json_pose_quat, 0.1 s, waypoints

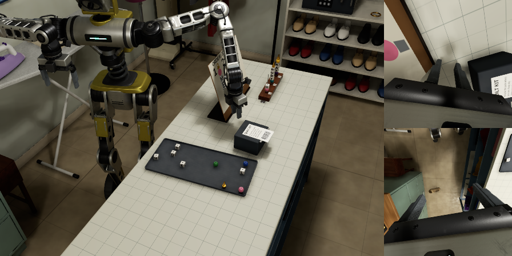R 356 -69 333, 0 0 -100, 0 100 0, 110. L 112 598 69, -6 8 -99, 76 65 0, 30. Base. Camera 1460 680 1113, -75 -16 -64, -18 98 -4
{"right": {"position": [0.356, -0.069, 0.333], "rotation": [0.000, 0.000, 1.000, 0.000], "gripper": 0.110}, "left": {"position": [0.112, 0.598, 0.069], "rotation": [0.045, -0.418, -0.907, -0.022], "gripper": 0.030}, "base": [0.000, 0.000, 0.000]}

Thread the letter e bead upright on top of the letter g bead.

{"right": {"position": [0.357, -0.069, 0.332]}, "left": {"position": [0.194, 0.542, 0.069], "rotation": [0.053, -0.537, -0.841, -0.036]}}
